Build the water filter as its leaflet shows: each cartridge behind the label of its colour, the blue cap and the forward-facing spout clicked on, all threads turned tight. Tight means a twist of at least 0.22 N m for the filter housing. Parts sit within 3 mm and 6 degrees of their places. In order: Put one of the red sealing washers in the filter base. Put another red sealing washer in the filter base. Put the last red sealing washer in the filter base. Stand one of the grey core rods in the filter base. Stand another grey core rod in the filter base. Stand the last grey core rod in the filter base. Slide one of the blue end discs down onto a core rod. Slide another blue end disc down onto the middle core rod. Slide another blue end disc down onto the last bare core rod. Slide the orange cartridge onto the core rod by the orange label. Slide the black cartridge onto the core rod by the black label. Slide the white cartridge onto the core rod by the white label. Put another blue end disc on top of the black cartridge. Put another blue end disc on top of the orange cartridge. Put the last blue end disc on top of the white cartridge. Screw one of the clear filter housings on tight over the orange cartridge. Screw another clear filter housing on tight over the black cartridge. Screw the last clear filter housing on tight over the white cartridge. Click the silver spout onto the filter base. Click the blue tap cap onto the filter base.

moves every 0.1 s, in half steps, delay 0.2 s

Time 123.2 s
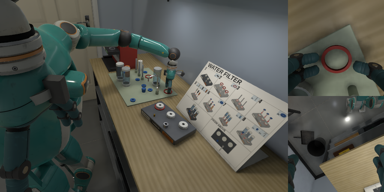C534 R465555292500600499505501600126t500425646i512574647m488574647e417519239 L544637475500600500489500401052t500535632i512466634m488466634e472563490

hold
L502504501
L504508502
L502510501
L500510500
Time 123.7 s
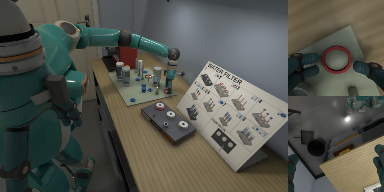C534 R465555292500600499505501600126t500425646i512574647m488574647e417519239 L544637475500600500490500401052t500535632i512466634m488466634e472564490

L500512500
L500512500
L500510500
L500500500t500499499i500504497m500504497
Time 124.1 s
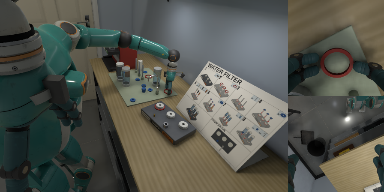C534 R465556292500600499505501600126t500425646i512574647m488574647e417519239 L544639475500600500489500401052t500535632i512466634m488466634e473565489

Li500505497m500505497
hold
Li500503499m500503499
Li500505500
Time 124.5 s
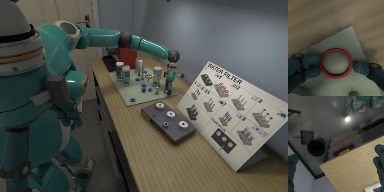C534 R465556292500600499505501600126t500425646i512574647m488574647e417519239 L544640475500600500489500401048t500535632i512470631m488470631e473565489

Li500505500m500501500
Lt500499500i500501500
L500502500t500496499i500501499m500502499
L500504500t500494498i500502498m500504499
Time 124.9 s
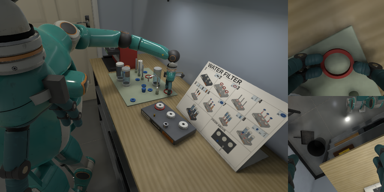C534 R465555292500600499505501600126t500425646i512574647m488574647e417519239 L544640475500600500489500401046t500535631i512473631m488471631e473565489

Lt500495499m500503499
hold
Lt500495499i500504499m500504499
L499500502t500494499
L499494502
L500484500
L503484499
L500492500
